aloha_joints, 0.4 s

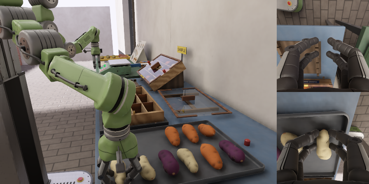R joints 44 30 23 27 153 106 -85, 458 -527 25, -2 17 -99, -99 -11 0, 16, tips 19 -14 145, 18 18 146, -18 21 146, -18 -22 147. L joints 60 -9 44 79 116 153 -28, 276 539 142, 0 0 -100, -12 99 0, 19, tips 19 17 146, 18 -17 146, -18 -17 146, -18 16 147. Torso joints 793. Base. Camera 489 -951 398, 6 95 -31, 100 -8 -4
[1.055, -0.151, 0.769, 1.385, 2.021, 2.673, -0.490, 0.15, 0.019, 0.017, 0.146, 0.018, -0.017, 0.146, -0.018, -0.017, 0.146, -0.018, 0.016, 0.147, 0.772, 0.528, 0.393, 0.470, 2.665, 1.849, -1.476, 0.13, 0.019, -0.014, 0.145, 0.018, 0.018, 0.146, -0.018, 0.021, 0.146, -0.018, -0.022, 0.147, 0.793, 0.000, 0.000, 0.000]

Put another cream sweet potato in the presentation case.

[1.056, -0.150, 0.768, 1.384, 2.021, 2.673, -0.491, 0.15, 0.019, 0.017, 0.146, 0.018, -0.017, 0.146, -0.018, -0.017, 0.146, -0.018, 0.017, 0.147, 0.772, 0.484, 0.462, 0.492, 2.633, 1.914, -1.502, 0.01, 0.019, -0.008, 0.143, 0.018, 0.006, 0.142, -0.018, 0.007, 0.142, -0.018, -0.006, 0.142, 0.793, 0.000, 0.000, 0.000]
